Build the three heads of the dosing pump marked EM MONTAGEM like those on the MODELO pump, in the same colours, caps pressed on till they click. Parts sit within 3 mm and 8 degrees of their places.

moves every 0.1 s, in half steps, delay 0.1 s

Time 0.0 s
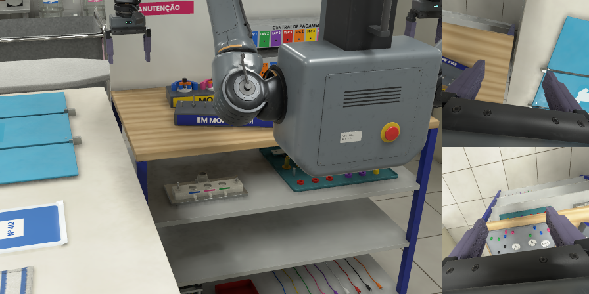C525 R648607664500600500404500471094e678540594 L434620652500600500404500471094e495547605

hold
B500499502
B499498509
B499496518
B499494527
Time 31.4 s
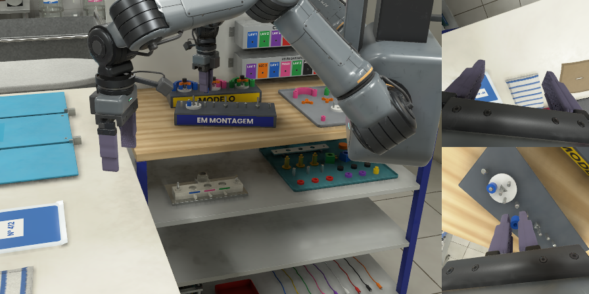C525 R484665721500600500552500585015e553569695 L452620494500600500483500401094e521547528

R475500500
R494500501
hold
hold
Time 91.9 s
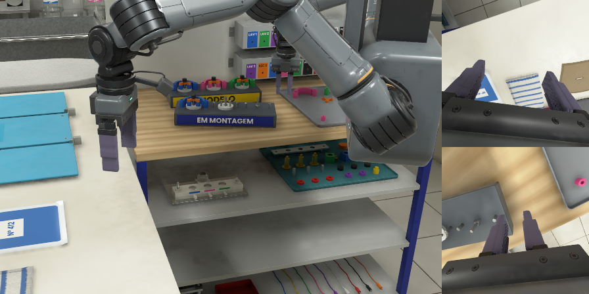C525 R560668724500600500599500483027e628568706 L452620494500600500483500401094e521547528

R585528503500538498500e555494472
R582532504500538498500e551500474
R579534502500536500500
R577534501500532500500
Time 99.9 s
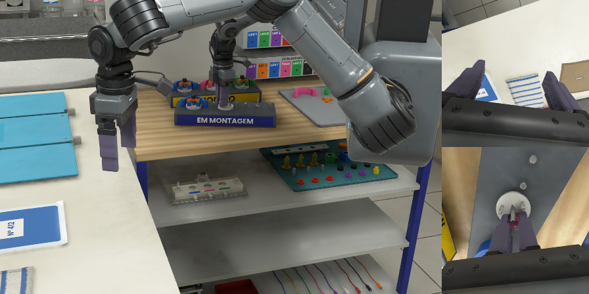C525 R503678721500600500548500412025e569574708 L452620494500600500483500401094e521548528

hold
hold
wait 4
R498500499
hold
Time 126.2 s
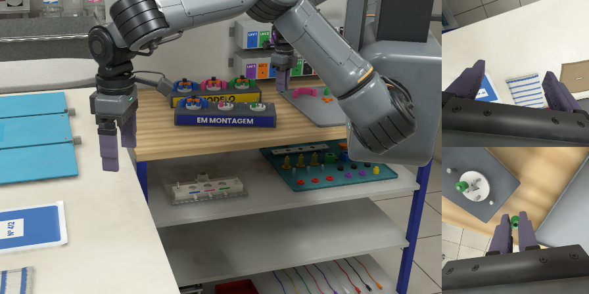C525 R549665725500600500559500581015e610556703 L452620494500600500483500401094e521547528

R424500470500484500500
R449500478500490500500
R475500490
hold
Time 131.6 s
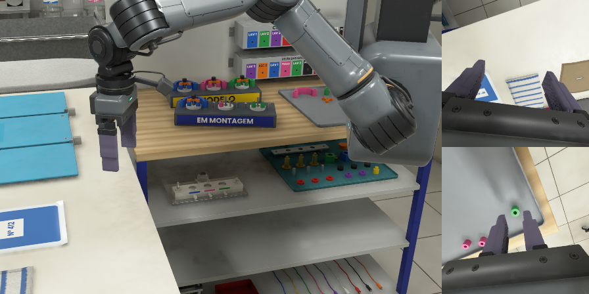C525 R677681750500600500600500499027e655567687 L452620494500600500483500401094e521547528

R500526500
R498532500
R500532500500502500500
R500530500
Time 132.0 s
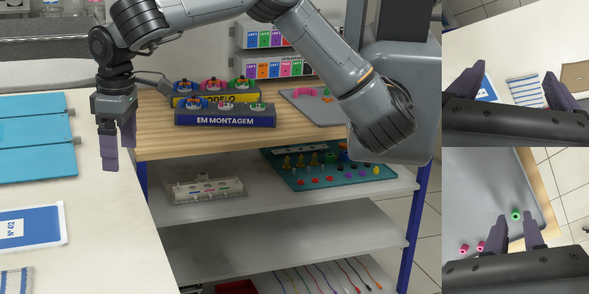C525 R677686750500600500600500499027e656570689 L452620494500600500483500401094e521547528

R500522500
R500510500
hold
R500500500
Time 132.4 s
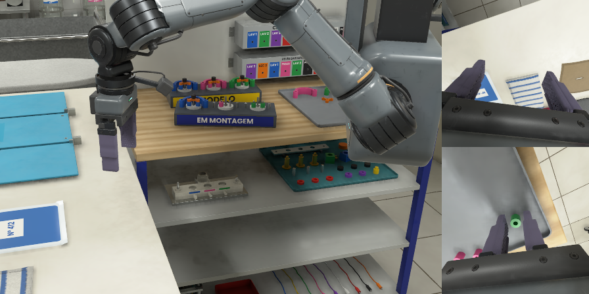C525 R677691750500600500600500498027e657573690 L452620494500600500483500401094e521547528

R500500500500500500485
hold
hold
hold
hold
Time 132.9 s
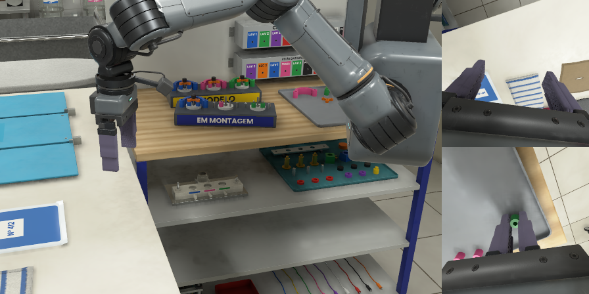C525 R677691750500600500600500498015e657573690 L452620494500600500483500401094e521547528

hold
R500500500500500500497
R500500500500500500497
R500500500500500500497
R500500500500500500497
R500500500500500500497
R500490500500500500497
R500472500500500500497
R487450499500500500497
R467432498
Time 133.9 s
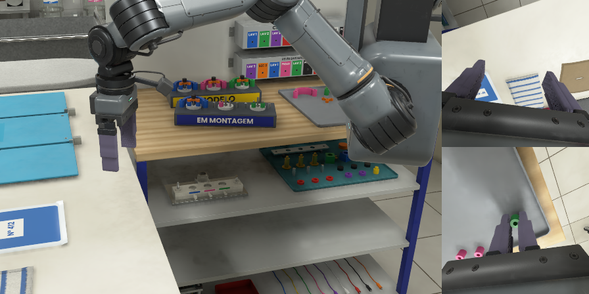C525 R676687750500600500600500498015e655569688 L452620494500600500483500401094e521547528

R437440497
R408464497
R393484494
R389490493
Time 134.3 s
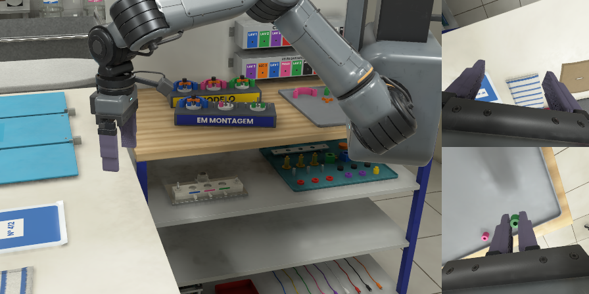C525 R661676749500600501600500498015e651560685 L452620494500600500483500401094e521547528

R390488491e486486502
R390486491e486490503
R390488489
R389490487
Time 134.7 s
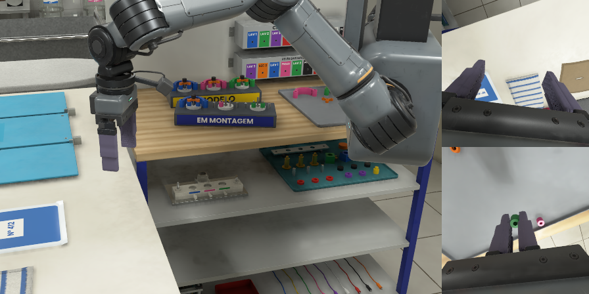C525 R636673747500600500600500498015e647557686 L452620494500600500483500401094e521547528

R391488487
R391488487
R391488485
R390488483
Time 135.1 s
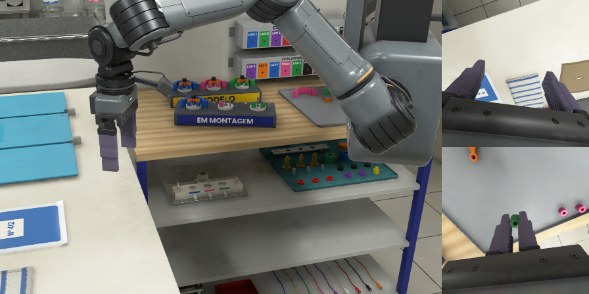C525 R612670744500600500600500498015e641556690 L452620494500600500483500401094e521547528

R392488480
R392488480
R393488478
R391488478
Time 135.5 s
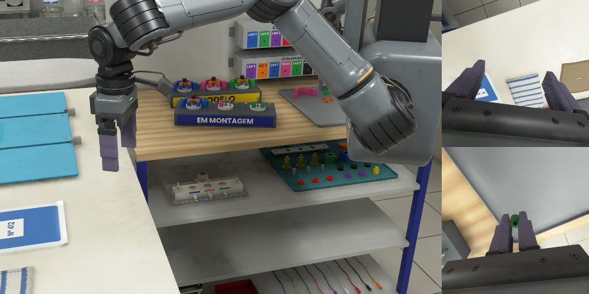C525 R588668740500600500600500498015e633558696 L452620494500600500483500401094e521547528

R391490476
R393492476
R392494474
R394498474
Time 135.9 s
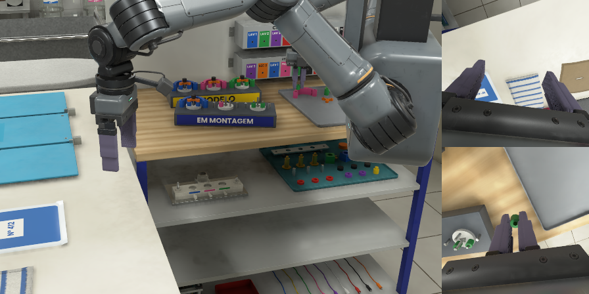C525 R564665735500600500600500498015e622562705 L452620494500600500483500401094e521547528

R394500472
R394498472
R409498474
R435500480
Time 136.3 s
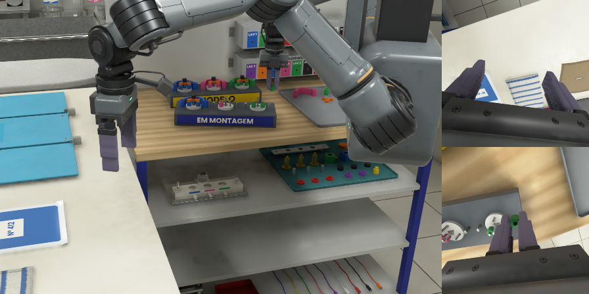C525 R541665729500600500600500498015e606568711 L452620494500600500483500401094e521547528

R462500487
R484500496
hold
hold
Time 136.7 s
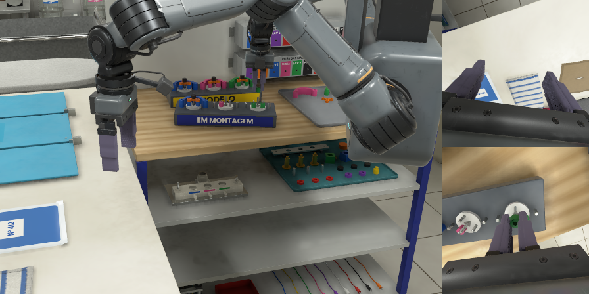C525 R534665726500600500600500498015e602568711 L452620494500600500483500401094e521547528

hold
R500514500
R500526500
R502530500
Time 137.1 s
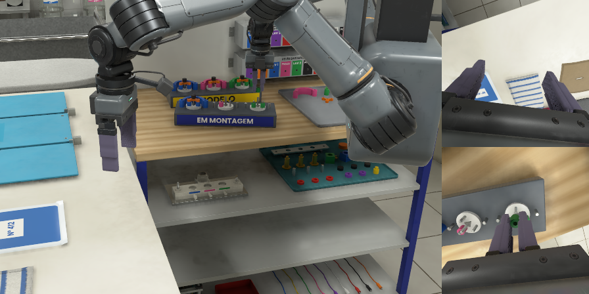C525 R534667726500600500600500498015e601570712 L452620494500600500483500401094e521547528

R502526500
R502524500
R500524500
R498526500
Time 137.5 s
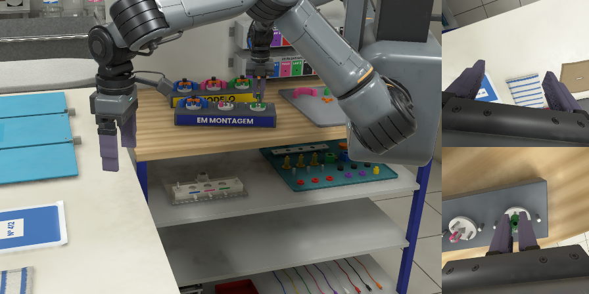C525 R534673726500600500600500498015e601573714 L452620494500600500483500401094e521547528

R500524500500500500506
R500514500
hold
hold
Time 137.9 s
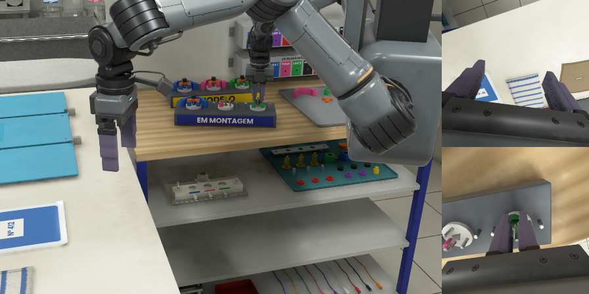C525 R534677726500600500600500498015e600574714 L452620494500600500483500401094e521547528

hold
hold
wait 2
R500484500
R500464500
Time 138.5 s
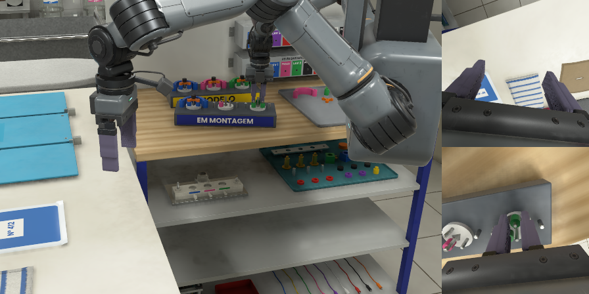C525 R534677726500600500600500498021e600574714 L452620494500600500483500401094e521547528

R507442504
R519432512500500500531
R549458529500502500500
R575494545e557490489
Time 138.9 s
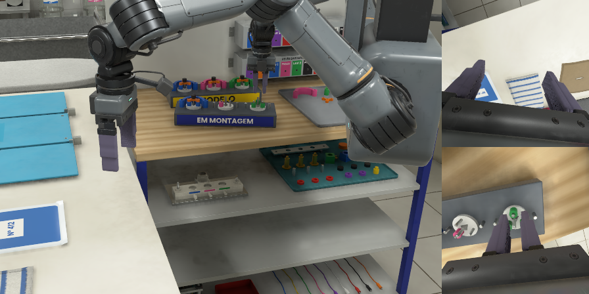C525 R537664728499600501600501498021e607568711 L452620494500600500483500401094e521547528

R590512551498504499500e557490488
R590514553
R588514552500504500500
R588514552502504500500
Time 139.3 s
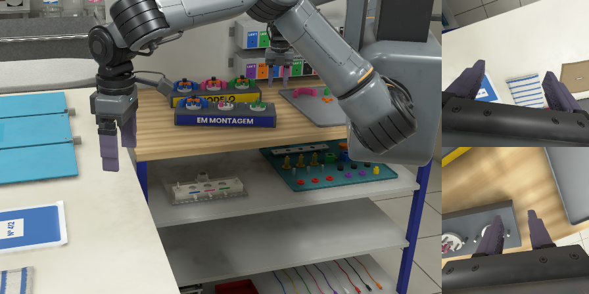C525 R556667740500600499600500495052e619566708 L452620494500600500483500401094e521547528

R588516552502504500500
R586518552500504500500
R586520552500504500500
R588518554
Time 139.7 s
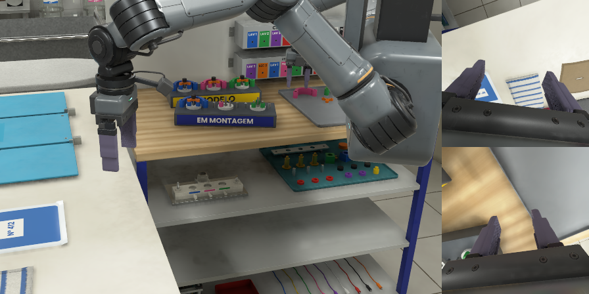C525 R576670751500600499600500492052e626565705 L452620494500600500483500401094e521547528

R588518552500504500500
R588518552
R588518552502504500500
R585518550
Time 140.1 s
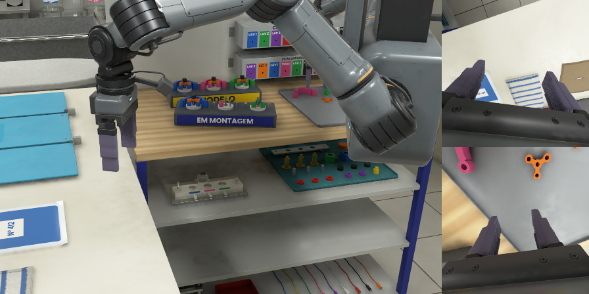C525 R595675763500600499599500490052e629566705 L452620494500600500483500401094e521547528

R585520550500504500500
R588520552
R586518552501502498500
R580516548501504498500
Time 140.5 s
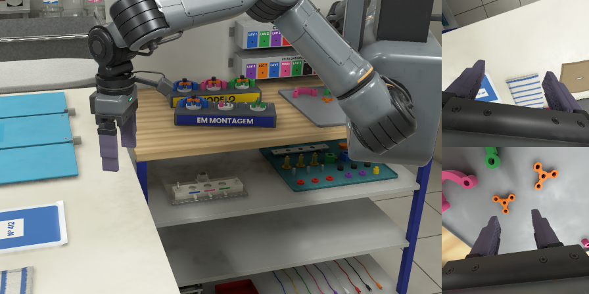C525 R612678772499600499599501487052e629570707 L452620494500600500483500401094e521547528

R561512536
R539510523
R519506512
hold
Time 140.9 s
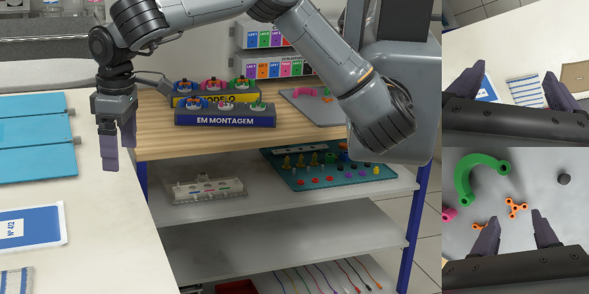C525 R626681781500600500599500486052e628576710 L452620494500600500483500401094e521547528

hold
hold
R500512500
R500526500
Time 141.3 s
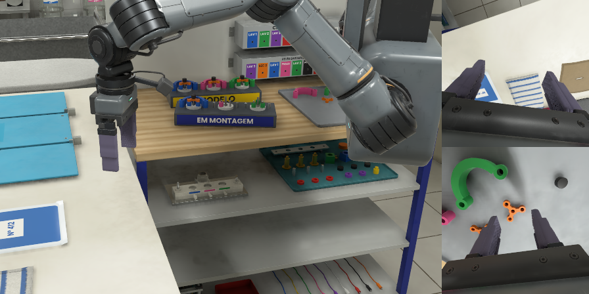C525 R627682781500600500599500486052e628577710 L452620494500600500483500401094e521547528

R500538498
R500542498
R498534500
R500522500
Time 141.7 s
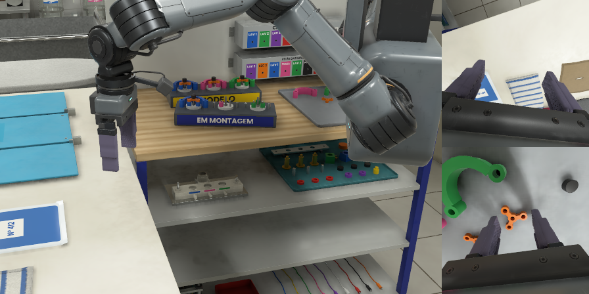C525 R626691781500600500599500486052e628581712 L452620494500600500483500401094e521547528

R500510502
hold
hold
R500500500500500500484
hold
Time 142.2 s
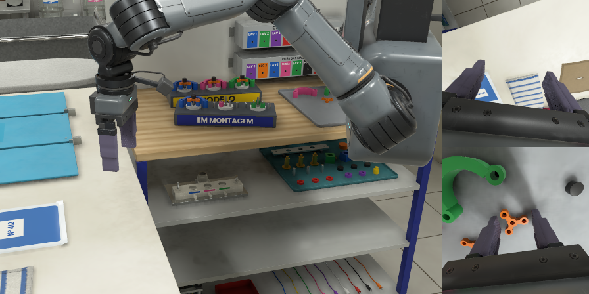C525 R626692781500600500599500486052e628582712 L452620494500600500483500401094e521547528

hold
hold
hold
hold
R500480498500500500496
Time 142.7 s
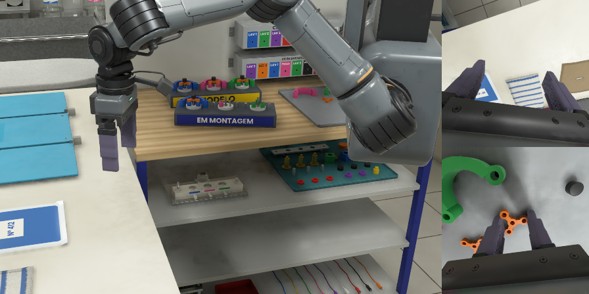C525 R627692781500600500599500485039e628582712 L452620494500600500483500401094e521547528

R497460497
R481438488500502500500
R460430473500504500500
R433446457500508500500
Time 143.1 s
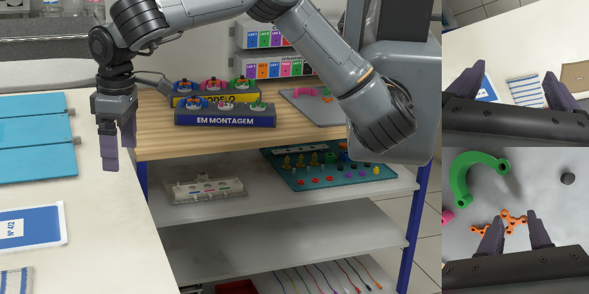C525 R622680778500600501599500484039e629573708 L452620494500600500483500401094e521547528

R416472445498512500500
R408482439498512500500
R406482439498512500500
R408482439498512500500
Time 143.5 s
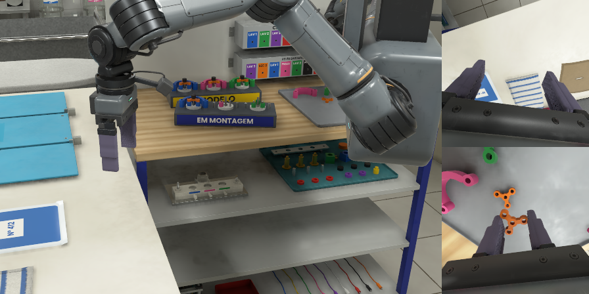C525 R605675767501600500597500476039e630567705 L452620494500600500483500401094e521547528

R408482439500512502500
R408484439500512502500
R406484439498512500500
R406484439498512500500
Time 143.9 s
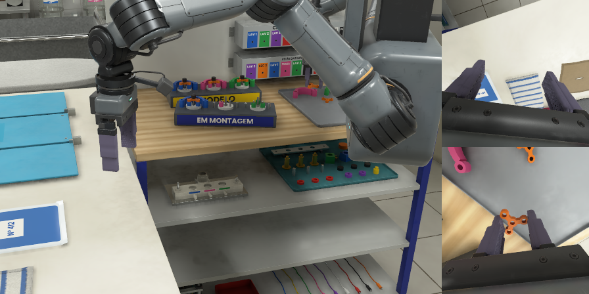C525 R582670752500600500594500466039e629565704 L452620494500600500483500401094e521547528

R408482439500512500500
R408486439498512500500
R406488439498512500500
R406492439500512500500
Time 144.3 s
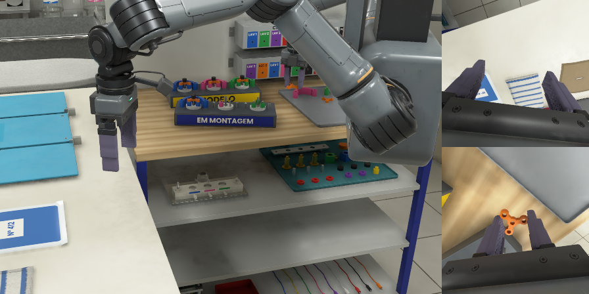C525 R564667740500600500591500459039e625567707 L452620494500600500483500401094e521547528

R406494439500512500500e449524526
R408498439498512500500e435516521
R411500442498510500500e432512517
R428500454500506500500e442500507
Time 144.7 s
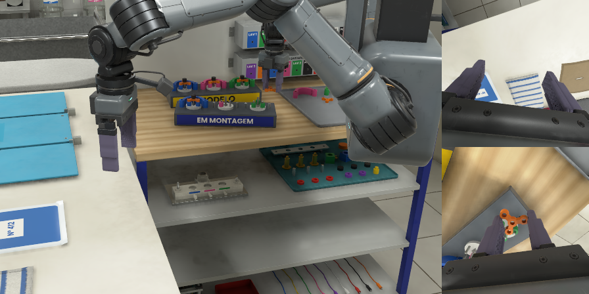C525 R541666725501600500586499450039e610572713 L452620494500600500483500401094e521547528

R453500469e455484495
R475500484e478484493
R491498496499500502500e495492497
Re502498500
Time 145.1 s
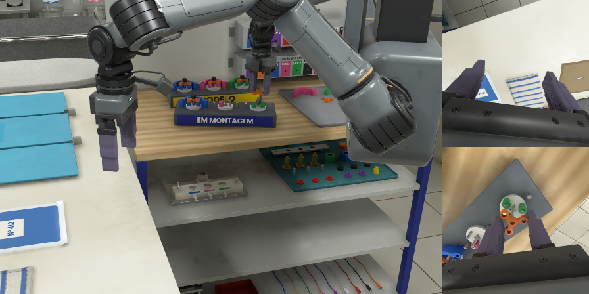C525 R535666721500600500586500449039e603570712 L452620494500600500483500401094e521548528

hold
R502502500
R502512500500502500500
R502524500
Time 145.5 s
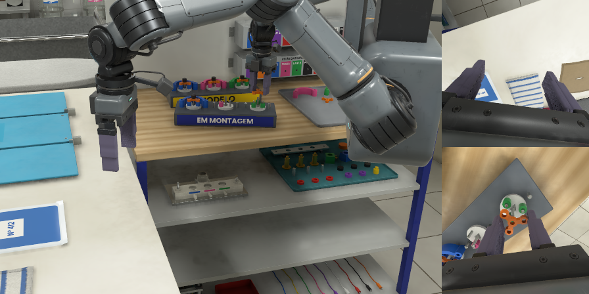C525 R535667721500600500586500448039e604571712 L452620494500600500483500401094e521547528

R502528500
R500526500
R502522500
R502518500500500500510
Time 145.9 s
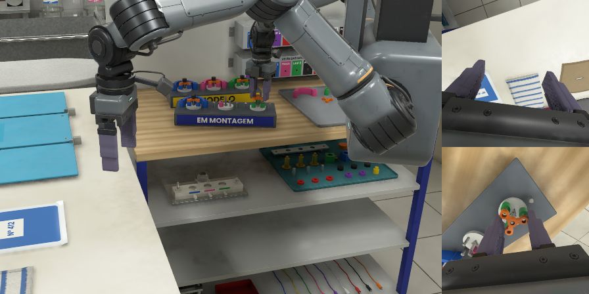C525 R535673721500600500585500448039e603573714 L452620494500600500483500401094e521547528

R502510500500500500508
hold
hold
R500500500
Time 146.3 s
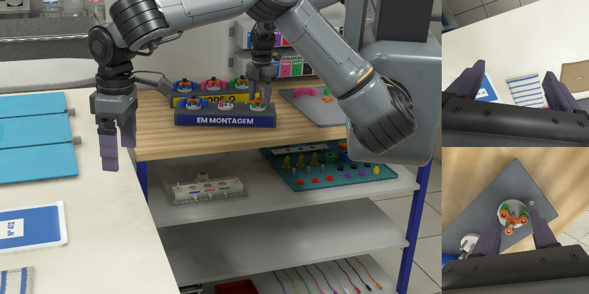C525 R535674721500600500585500448047e603574714 L452620494500600500483500401094e521547528

hold
hold
hold
R500482500
R502462501
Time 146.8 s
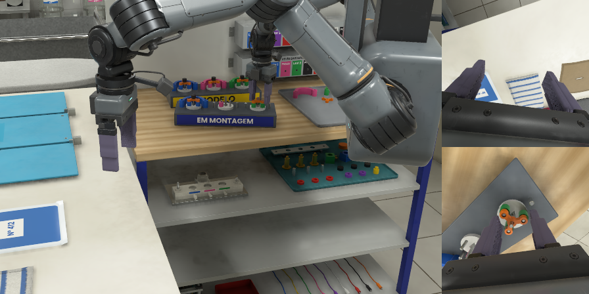C525 R535674721500600500585500448047e603574714 L452620494500600500483500401094e521547528

R523454511
R552460524500500498481
R575480534
R591500543
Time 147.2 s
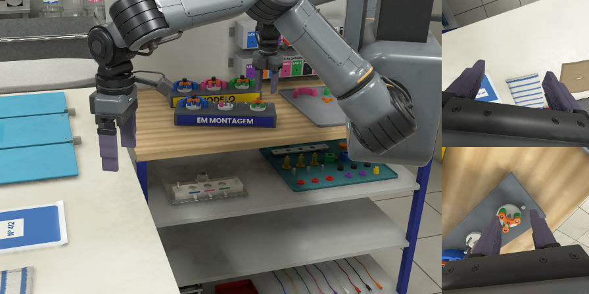C525 R545665726500600500585500448045e613569711 L452620494500600500483500401094e521547528

R598512543e565474471
R600514544
R600512544
R598512545
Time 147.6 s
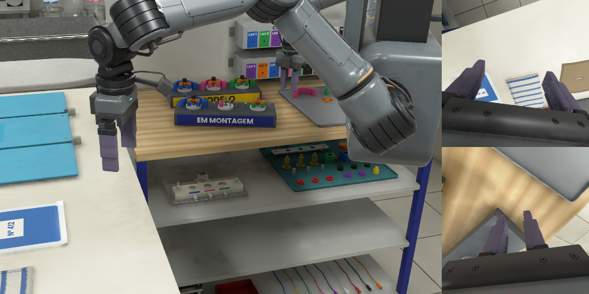C525 R567668736500600499585500448028e626564704 L452620494500600500483500401094e521548528

R598514545
R598514545
R598514545
R596514545
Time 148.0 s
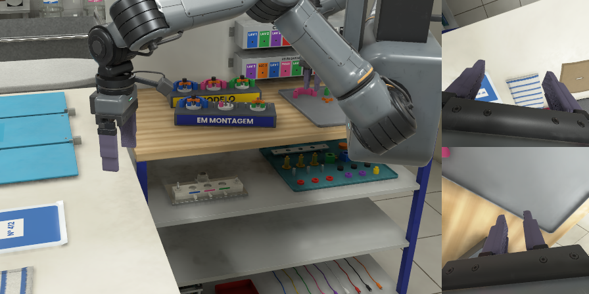C525 R589671745500600499585500448028e634561699 L452620494500600500483500401094e521548528

R596514544
R598512545
R598514545
R596514545
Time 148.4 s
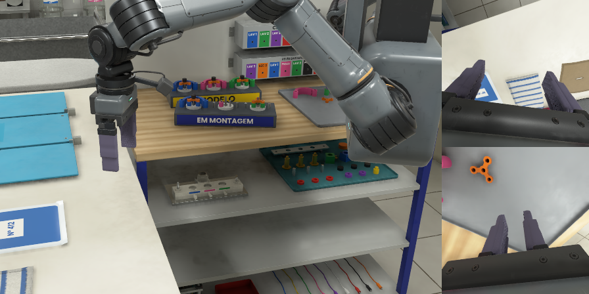C525 R610674755500600499585500448028e638562697 L452620494500600500483500401094e521548528

R596514544
R598514543
R598514545
R596512545
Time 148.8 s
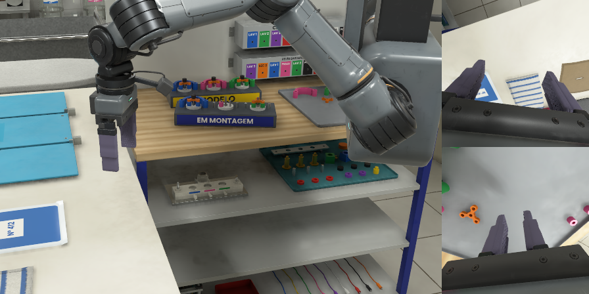C525 R632677765500600499585500448028e639566699 L452620494500600500483500401094e521548528

R596514544502500500500
R598514543
R596514544
R591512543
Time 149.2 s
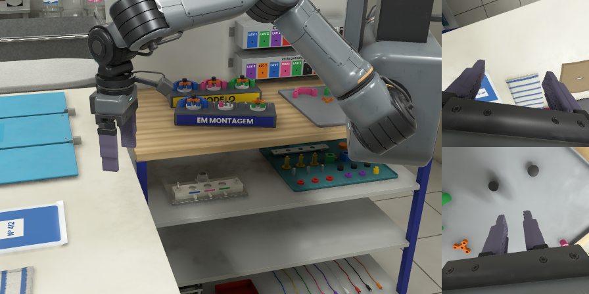C525 R654680775500600500585500448028e639575704 L452620494500600500483500401094e521548528

R571510534
R545506522
R521504509
R507502502
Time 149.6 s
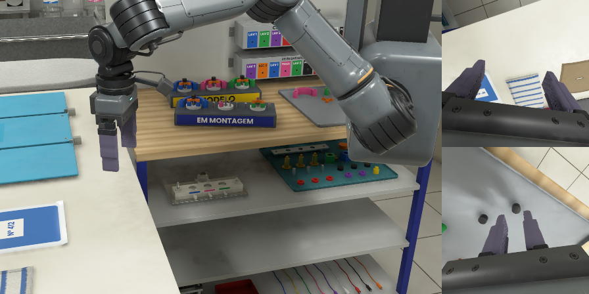C525 R665681780500600500585500448028e639582707 L452620494500600500483500401094e521548528

hold
hold
R500514500
R500530500
R500538500
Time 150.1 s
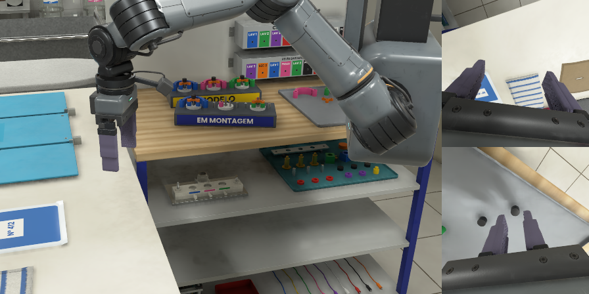C525 R665684780500600500585500448028e639584708 L452620494500600500483500401094e521548528

R500536500
R500530500
R500522500
R500512500
